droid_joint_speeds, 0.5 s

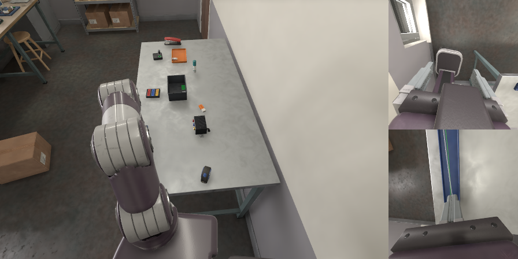R joints 68 32 55 79 61 7 123, 229 -536 903, 17 -12 -98, -93 -34 -12, 0. L joints -29 36 19 96 0 29 29, 414 -11 1014, 0 0 -100, 0 -100 0, 94. Torso joints 846. Camera -53 -77 1714, 4 -61 -79, -100 -7 0

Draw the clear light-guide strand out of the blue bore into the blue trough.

[-0.10, -0.22, 0.45, -0.25, 0.36, -0.01, -0.01, 1.00, 0.00, 0.00, 0.00, 0.00, 0.00, 0.00, 0.00, 0.00, 0.000]
